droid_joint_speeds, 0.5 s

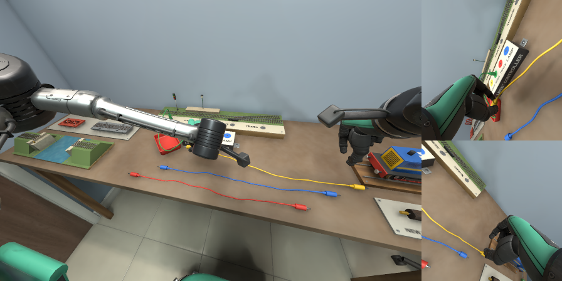R joints 73 58 -48 129 50 -105 48, 483 -226 141, -4 -24 -97, 100 -1 -4, 13, tips 15 27 124, 15 67 126, 6 44 74, -10 40 66, -22 39 59. L joints 119 41 -114 127 46 -100 77, 490 182 81, 8 57 -82, -100 0 -10, 2, tips 13 -34 125, 16 -58 126, 6 -44 64, -10 -42 57, -22 -41 51. Torso joints 171. Base. Head 15 31. Camera 183 23 418, 70 22 -68, 25 -97 -6

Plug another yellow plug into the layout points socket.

[0.00, 0.00, 0.00, -0.01, 0.00, 0.00, -0.01, 0.86, 0.000, 0.000, 0.000, 0.000, 0.000, 0.000, 0.000, 0.000, 0.000, 0.000, 0.000, 0.000, 0.000, 0.000, 0.000, 0.21, 0.78, 0.14, -0.02, 0.25, 0.60, -0.39, 1.00, -0.003, 0.000, 0.000, 0.000, 0.000, 0.000, 0.000, 0.000, -0.002, 0.001, -0.002, -0.001, 0.000, 0.000, 0.000, -0.001, 0.000, 0.000, 0.000, 0.00, 0.00]
